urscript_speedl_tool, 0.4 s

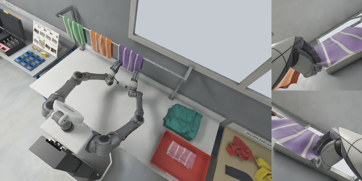R 127 1095 902, 32 -46 83, -23 -88 -41, 26, tips 15 30 134, 25 71 135, 6 72 136, -11 72 131. L -42 1096 995, 56 -47 69, 23 88 41, 7, tips 17 -42 132, 24 -63 134, 7 -68 135, -11 -64 131. Base. Camera 1461, 9 84 53, 99 -11 0

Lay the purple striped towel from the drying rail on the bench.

speedl(in_tool([0.000, 0.000, 0.000, 0.00, 0.00, 0.00]), a=5) # right
rq_move(202) # right
set_thumb([0.001, 0.010, -0.001]) # right
set_index([0.000, -0.006, 0.000]) # right
set_middle([0.000, -0.006, 0.000]) # right
set_ring([0.000, -0.005, 0.000]) # right
speedl(in_tool([0.000, 0.000, 0.000, 0.00, 0.00, 0.00]), a=5) # left
rq_move(220) # left
set_thumb([-0.001, 0.012, 0.003]) # left
set_index([0.003, -0.009, 0.003]) # left
set_middle([0.000, 0.000, 0.000]) # left
set_ring([0.000, -0.007, 0.000]) # left
set_base([0.000, 0.000, 0.000])
